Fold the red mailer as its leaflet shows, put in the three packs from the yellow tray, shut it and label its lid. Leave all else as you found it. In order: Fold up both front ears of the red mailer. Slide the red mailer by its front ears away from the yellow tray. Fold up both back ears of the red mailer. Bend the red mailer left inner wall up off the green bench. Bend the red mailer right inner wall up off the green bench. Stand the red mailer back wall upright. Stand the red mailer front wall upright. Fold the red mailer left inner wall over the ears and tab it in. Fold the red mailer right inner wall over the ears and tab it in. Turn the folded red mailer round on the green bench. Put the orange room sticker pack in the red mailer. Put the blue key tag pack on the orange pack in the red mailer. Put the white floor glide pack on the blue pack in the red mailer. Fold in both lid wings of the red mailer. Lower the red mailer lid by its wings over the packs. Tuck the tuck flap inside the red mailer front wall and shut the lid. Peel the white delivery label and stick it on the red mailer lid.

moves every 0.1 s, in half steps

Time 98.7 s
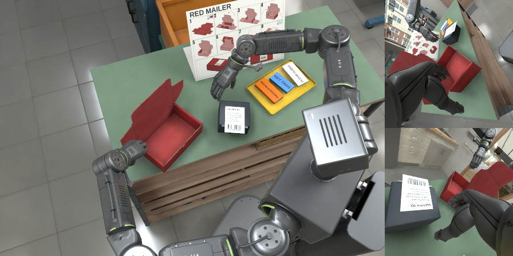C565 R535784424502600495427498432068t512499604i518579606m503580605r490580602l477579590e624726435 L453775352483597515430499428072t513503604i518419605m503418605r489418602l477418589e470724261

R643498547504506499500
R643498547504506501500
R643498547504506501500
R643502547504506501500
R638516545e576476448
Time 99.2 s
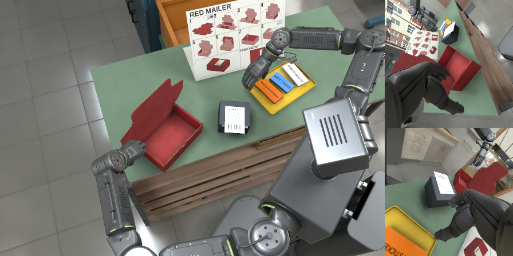C565 R569784436500600499423499436068t512499604i518579606m503580605r490580602l477581589e650719424 L452775351480597517429498430072t513503604i518419605m503418605r489418602l477418589e470724261

R622542539502504499500e555488459 Le501496504
R583584526
R543604512502502499500
R516580504
R504538501
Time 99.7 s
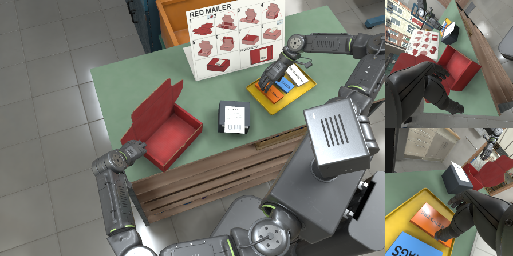C565 R586798441500600499422499438068t512499604i518579606m503580605r490580602l477581589e655719421 L452774351480597517429498430072t513503604i518419605m503418605r489418602l477418589e469724261

hold
hold
hold
R501498498
hold
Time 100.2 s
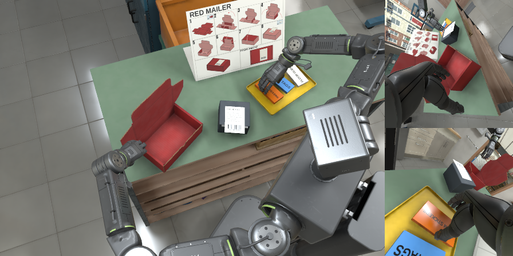C565 R586801441500600500422500438068t512499604i518579606m503580605r490580602l477581589e654719421 L452775351480597517429498430072t513503604i518419605m503418605r489418602l477418589e469724261

L499500496
hold
hold
hold
hold
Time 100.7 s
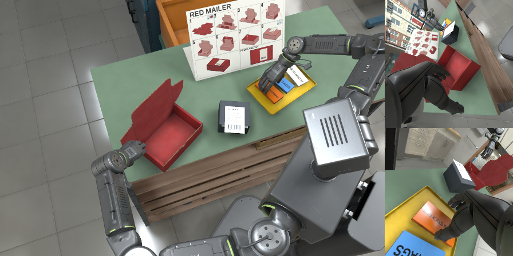C565 R586801441500600500422500438068t512499604i518579606m503580605r490580602l477581589e654719421 L452775351480597517429498430072t513503604i518419605m503418605r489418602l477418589e470724261

R502518499
R500538500
R500552500500502500500
R501550498
R501534498
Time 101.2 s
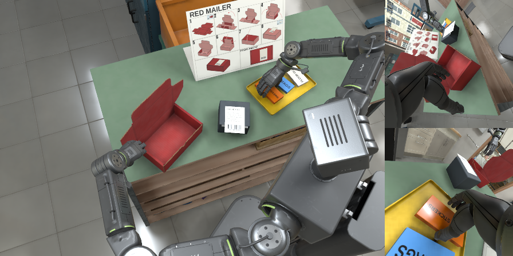C565 R586809442500600500421500439068t512499604i518579606m503580605r490580602l477581589e651721423 L452775351480597516429498430072t513503604i518419605m503418605r489418602l477418589e470724261

hold
R501502498
hold
hold
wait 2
Rt500506500i500496500m500495500r500495500l500498501
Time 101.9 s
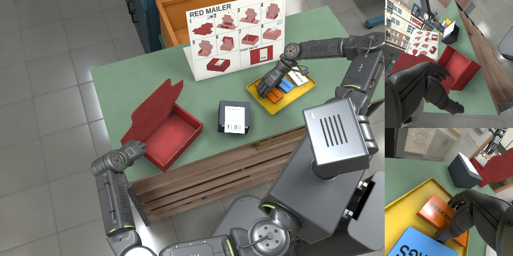C565 R586811442500600500421500439067t512499604i518579606m503580605r490580602l477581589e650722424 L452775351480597516429498430072t513503604i518419605m503418605r489418602l477418589e470724261

hold
R502498499m500495500r500495500l500497501
Rt500505500i500496500m500495500r500495500l500496502
Rt500505500i500496500m500495500r500495500
Rt500505500i500496500m500495500r500495500l500493501
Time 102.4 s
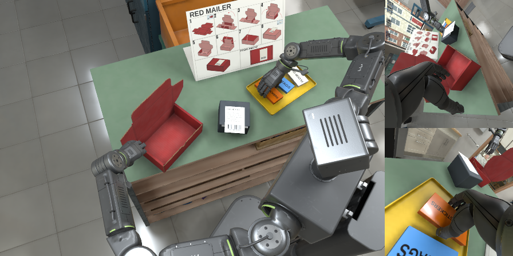C565 R586810442500600500421500439055t513506604i517573606m503573605r490572602l477576591e650722424 L452775351480597516429498430072t513503604i518419605m503418605r489418602l477418589e470724261

Rt500500501i500496500m500501500r499500500
Rt500505500i500499500m500499500r500499500l500495500
Rt500512500i500497500m500498500
Rt501518499i500495500m500496500r500498500
Ri500493500
Rm500495499
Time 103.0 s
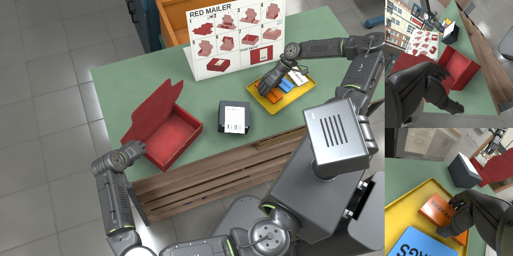C565 R586810442500600500421500439053t513508605i517573606m503573606r489572602l477570592e650722424 L452775351480597516429498430072t513503604i518419605m503418605r489418602l477418589e470724261

R502500499t500515498i500492500m500494499
hold
R504500499t499515498
hold
R504498499
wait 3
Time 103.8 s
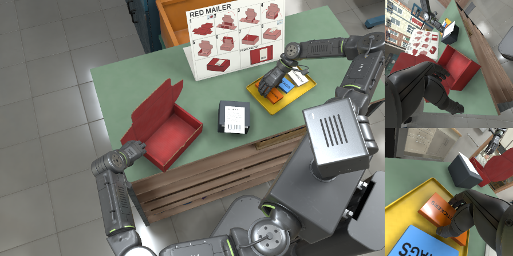C565 R587810442500600500421500439052t513507605i517573606m503572605r489572602l477570592e650722424 L452775351480597516429498430072t513503604i518419605m503418605r489418602l477418589e470724261

R499442498
R495388497500502500500
R469364488500514500500
R437380477500530500500
R396422464500548500500
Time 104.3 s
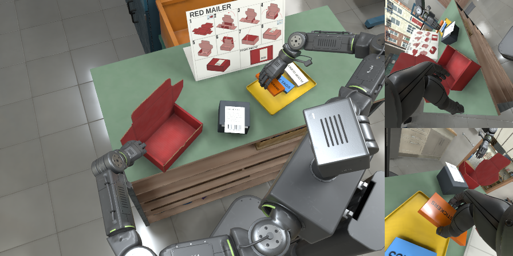C565 R582791441500600500417500445052t513507605i517573606m503572605r489572602l477570592e657717419 L452775351480597517429497430072t513503604i518419605m503418605r489418602l477418589e470724261

R365462459500562500500
R348488453500568500500
R343494448501570502500
R342494447501570504500
R342494445501572504500
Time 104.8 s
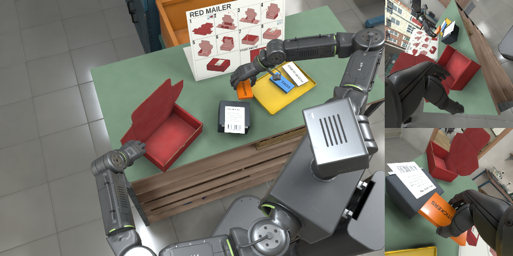C565 R550786431503600500400503492052t513507605i517572606m503572605r489572602l477570592e643722428 L452775351480597516429497430072t513503604i518419605m503418605r489418602l477418589e470724261

R340494447502572506500e353544552
R340494447502572506500e333546541
R344494438502562506500e319544524
R353496425503550503500e314542505
R367496404502532501500e321538486
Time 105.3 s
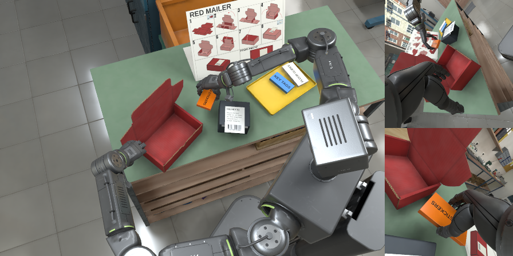C565 R515786419501600499409501541052t513507605i517572606m503572605r489572602l477570592e608732436 L452775351480597516429497430072t513503604i518419605m503418605r489418602l477418589e470724261

R379496388502516501500e333534470
R388494377501506502500e338508458
R392498375e341474449
R398516382e348458439
R407540396e368482428
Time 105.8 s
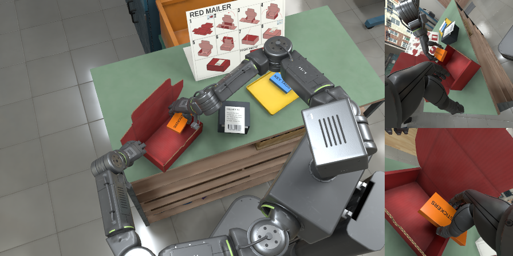C565 R489786393500600499412501547052t513507605i517573606m503572605r489572602l477570592e571731427 L452775351480597517429498430072t513503604i518419605m503418605r489418602l477418589e470724261

R435584429
R465620465
R489620491
R501596502e495552476
R505556503
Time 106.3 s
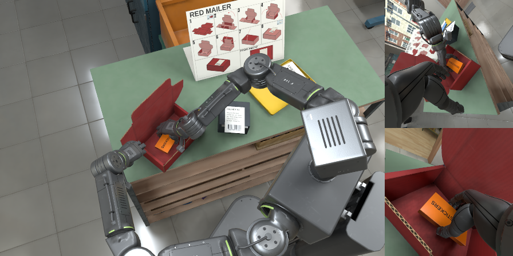C565 R480807384500600499412501547052t513507605i517573606m503572605r489572602l477570592e560741416 L452775351480597517429498430072t513503604i518419605m503418605r489418602l477418589e470724261

hold
R504506501
hold
hold
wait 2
R505498503
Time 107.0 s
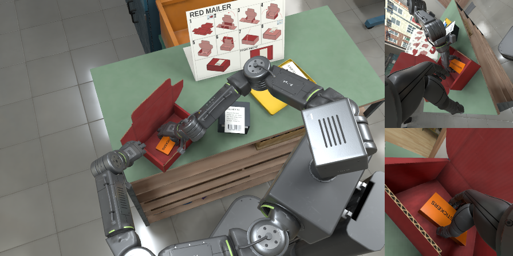C565 R480811384500600500412500547052t513507605i517572606m503572605r489572602l477570592e560743416 L452775351480597517429498430072t513503604i518419605m503418605r489418602l477418589e470724261

hold
R505498503
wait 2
R502498501
hold
Rt499509500i500496500m501497500r500498500
R502496501t500502500i500499500m500499500r500499500
Rt500499500i500501500m500501500r500501500l500501500
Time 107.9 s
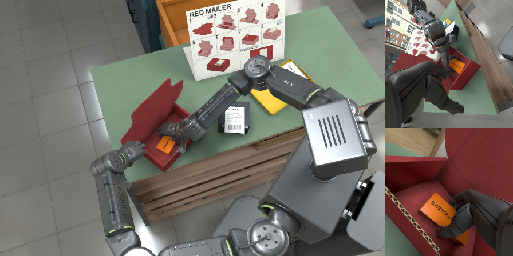C565 R480810385500600500412500547054t513506605i517573606m503573605r489572602l477570592e560742416 L452775351480597517429498430072t513503604i518419605m503418605r489418602l477418589e470724261

R504494499t500499500i500502500m500502500r500502500l500502500
R504492499t500499500i500503500m500503500r500503500l500503500
R502488499t500498500i500503500m500503500r500503500
R504466499t500494500i500505500m500504500r500505500l500507499
R508416498t500495500i500503500l500507498
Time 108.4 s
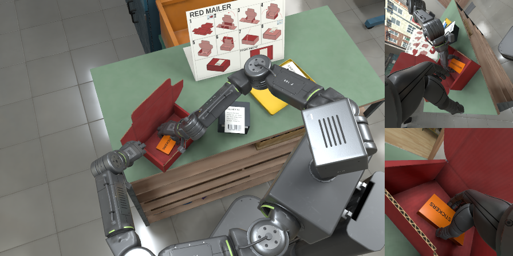C565 R480808385500600500412500547061t513503605i518577606m503577605r489576602l477574591e560741417 L452775351480597517429498430072t513503604i518419605m503418605r489418602l477418589e470724261

R519378509e513436531
R544376535l500502499e542428550
R572402566e575436563
R595444597e608458568
R607476614e629474564
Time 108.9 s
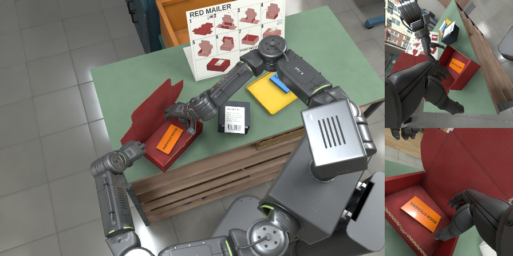C565 R491786394499600500412500547066t513500605i518579606m503578605r489579602l477578591e572728428 L452775351480597517429498430072t513503604i518419605m503418605r489418602l477418589e470724261

R612494623e643484554
R617500620499496498500e650482541
R624500609501488498500
R633498596502476499500
R643496581500460500500
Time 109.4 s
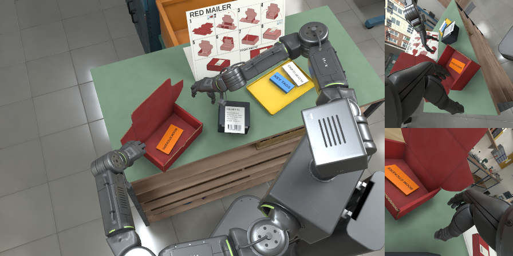C565 R517785420500600500409500541066t513500605i518579606m503578605r489579602l477578591e608724437 L452775351480597517429498430072t513503604i518419605m503418605r489418602l477418589e470724261

R651496568499448498500
R655494558499440498500
R654494555500438500500
R652494555500438500500
R652494557500438500500
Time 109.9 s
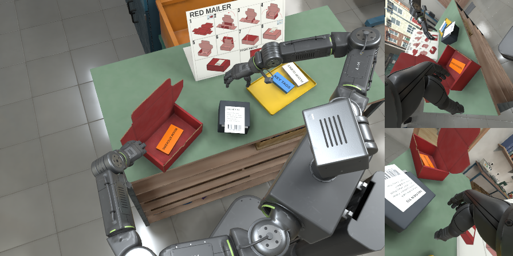C565 R551785434500600501400500499066t513500605i518579606m503578605r489579602l477578591e645721427 L452775351480597517429498430072t513503604i518419605m503418605r489418602l477418589e470724261

R654494557498438501500
R654494555498436501500
R653494553498436501500e546504459
R651500551498436499500e527506473
R646518551498440499500e511508488
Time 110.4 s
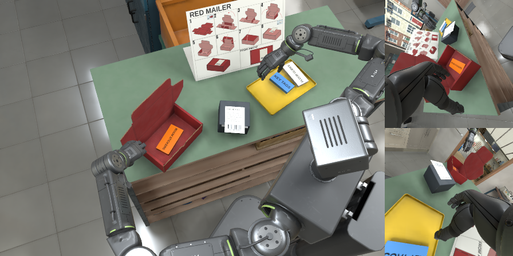C565 R585784446499600501412500453066t513500605i518579606m503578605r489579602l477578591e661721416 L452775351480597517429498430072t513503604i518419605m503418605r489418602l477418589e470724261

R623546543499448498500
R581586526499466498500
R539600511
R513572502
R504532499501498498500
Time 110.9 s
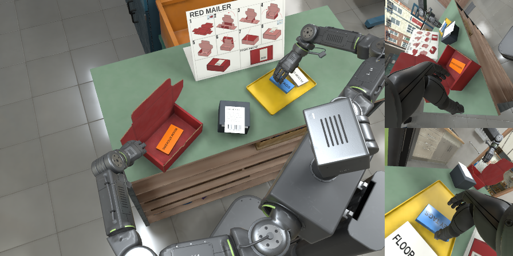C565 R602800452499600499426499433066t513500605i518579606m503578605r489579602l477578591e657722419 L452775351480597516429497430072t513503604i518419605m503418605r489418602l477418589e470724261

hold
hold
hold
hold
hold
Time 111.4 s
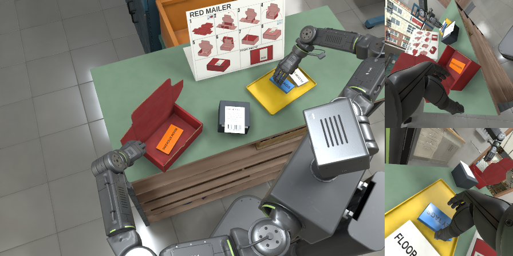C565 R602801452500600500426500433066t513500605i518579606m503578605r489579602l477578591e657722419 L452775351480597517429497430072t513503604i518419605m503418605r489418602l477418589e470724261

R497498497
R496498495
hold
hold
hold
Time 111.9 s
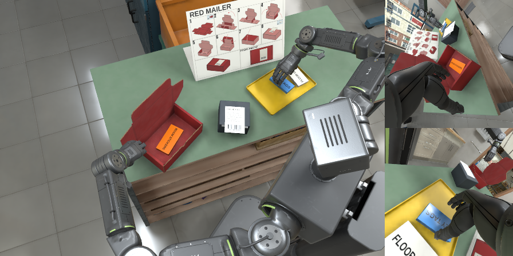C565 R601801452500600500426500433066t513500605i518579606m503578605r489579602l477578591e657722419 L452775351480597517429498430072t513503604i518419605m503418605r489418602l477418589e470724261

R499516496
R496536495
R496550495
R499550496
R501534498
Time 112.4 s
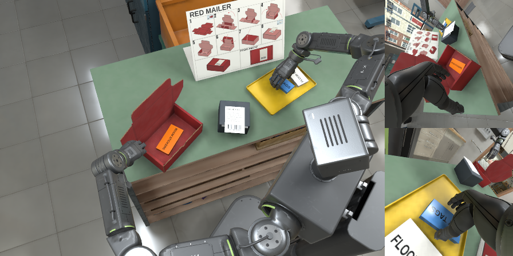C565 R601808452500600500426500433066t513500605i518579606m503578605r489579602l477578591e653722422 L452775351480597516429497430072t513503604i518419605m503418605r489418602l477418589e470724261

R501516498
hold
hold
hold
Rt500502500i500498500m500497500r500498500l499497501
Rt500505500i500496500m500495500r500495500l499495501
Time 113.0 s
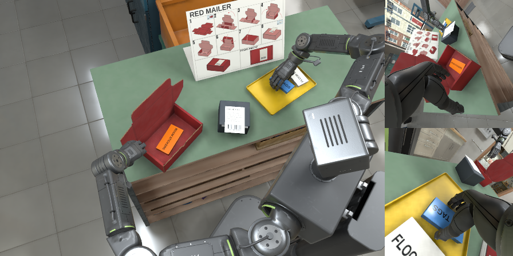C565 R601811452500600500426500433065t513500605i518578606m503578605r489579602l477577591e652723423 L452775351480597517429498430072t513503604i518419605m503418605r489418602l477418589e470724261

R502498499l500495501
Rt500504500i500496500m500495500r500495500l500497500
R504498501t500504500i500496500m500495500r500495500l499500499
Rt500504500i500496500m500495500r500495500l499502499
Rt500504500i500496500m500495500r500495500l499503498
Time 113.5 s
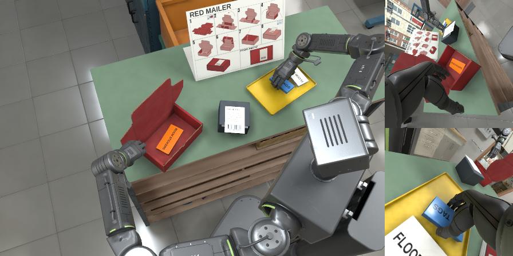C565 R601810452500600500426500433052t513506605i517572606m503570605r489571602l478568593e652723423 L452775351480597516429498430072t513503604i518419605m503418605r489418602l477418589e470724261

R502498499t500504500i500496500m500495500r500495500l499503498
Rt500504500i500496500m500495500r500495500l499505498
Rt500499500i500496500m500500499r500495500l499507498
Ri500495500m500501500r501500500
Ri500495500
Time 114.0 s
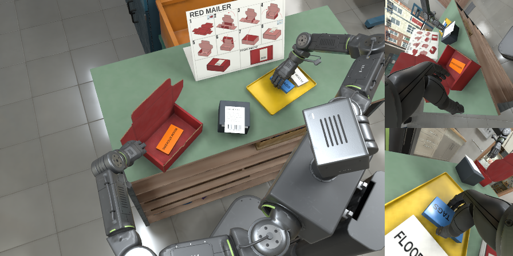C565 R601810452500600500426500433048t513507605i517567606m503567605r489566602l477570593e652723423 L452775351480597516429498430072t513503604i518419605m503418605r489418602l477418589e470724261

Rt500503500i500499500m500499500r500499500
Rt500510499i500498499m500497499
Rt500516499i500495499m500496499
R503498497t500517499i500492499m500496500r500497499
Ri500490499m500495500
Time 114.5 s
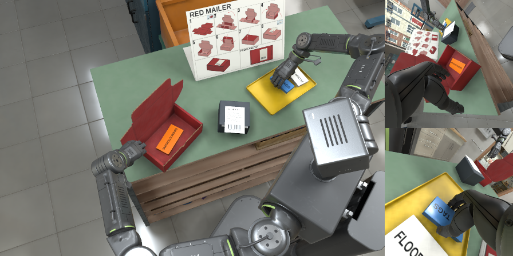C565 R601810452500600500426500433045t513509604i518566605m503567605r489566602l477572593e652723423 L452775351480597516429497430072t513503604i518419605m503418605r489418602l477418589e470724261

Rt500515498m500494499
hold
Rt500516498
hold
hold
R499442498
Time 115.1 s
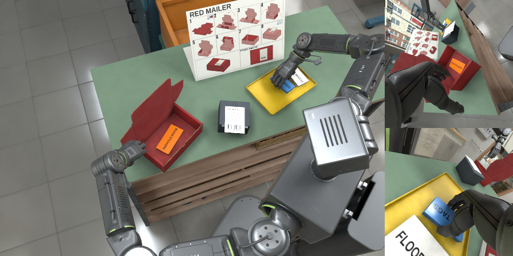C565 R602810452500600500426500433044t513509605i518565605m503565605r489565602l477573592e652723423 L452775351480597516429497430072t513503604i518419605m503418605r489418602l477418589e470724261

R494388495500502500500
R471364486500512500500
R440378472500526500500
R398420459500542500500e511502488
R369460451500554500500
